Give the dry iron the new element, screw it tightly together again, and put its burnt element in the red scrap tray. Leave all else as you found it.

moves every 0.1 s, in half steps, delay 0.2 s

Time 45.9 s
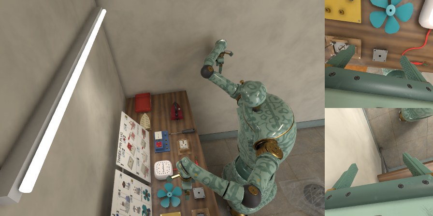C543 R589730603499600501498501400110e555693542 L503762369500600499502501600110e567717338

hold
R502496501 L502496501
R502490501e502494501 L502490501e502492501
R504484500e504488501 L503480499e504484501
R504476500e506482500 L503472499e505476504
R504468500499500502500e509476499 L502466501e504470506
R502460501e511468498 L502460501499500502500e504466506
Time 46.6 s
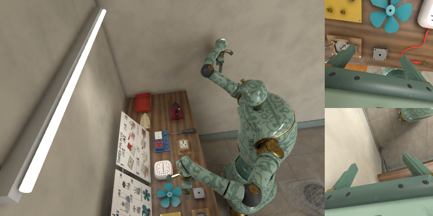C543 R589726603499600501498501400110e556691542 L503757369500600499502501600110e568714338

R502454501e512462496 L502452501e505460508
R503456499e510464495 L503454499e505458508
R503460499e508466496 L502460501e504460508
R500458500e510462495 L500458500e504458508
R500456500e510462495 L500456500e505456508
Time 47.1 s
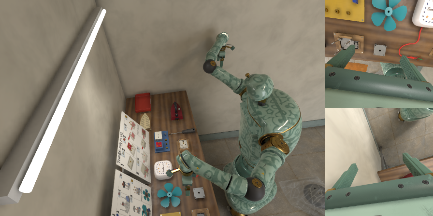C543 R590716603499600501498501400110e559681541 L504746369499600499502501600110e569703340

R502458501e510464495 L503456499e505458508
R502464501e508468496 L502466501e504464508
R500462500e508466496 L500464500e504462508
R500458500e508462496 L500458500e504458508
R502456501e510460497 L502454501e504456508
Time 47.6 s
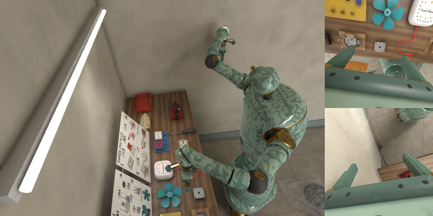C543 R590705603499600501498501400110e561672540 L504736369499600499502501600110e570692343

R502454501e510460497 L502452501e503456510
R500456500e510460497 L500456500e504458508
R500460500e508462496 L500460500e504460508
R500458500e508462496 L500458500e504458508
R502458501e508462496 L500458500e504458508
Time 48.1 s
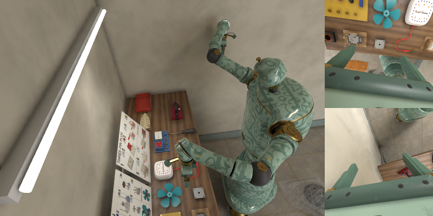C543 R589692603499600501498501400110e564661540 L504723369499600499502501600110e571681345

R502458501e508462496 L500458500e504460508
R500462500e505464498 L500462500e502462505
R501458498e505462498 L500460500e502460507
R501454498e506458496 L500456500e504456508
R502454501e505458498 L503454499e502456507
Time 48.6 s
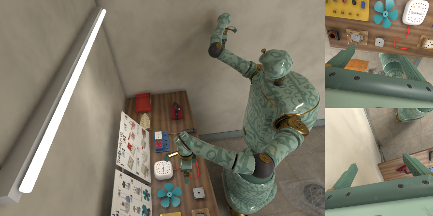C543 R589682603499600501498501400110e566651539 L503713369499600499502501600110e572670347

R500454500e507458498 L502452501e502456507
R500458500e505460498 L500456500e502458507
R500456500e505460498 L500458500e502458507
R500458500e505460498 L500458500e502460507
R500460500e505462498 L500460500e500462506
